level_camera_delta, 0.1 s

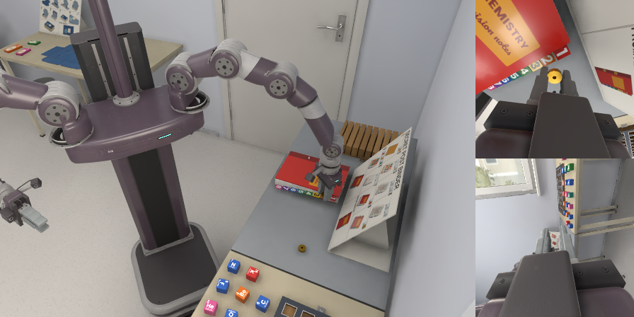R -607 796 641, 84 19 -51, -22 98 0, 17. L 268 947 865, 0 100 -1, 40 -1 -92, 25. Base. Camera 1016, -3 66 75, 100 5 0

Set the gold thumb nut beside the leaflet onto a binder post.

R500500500500500500500 L513494557500459500491 B500500500
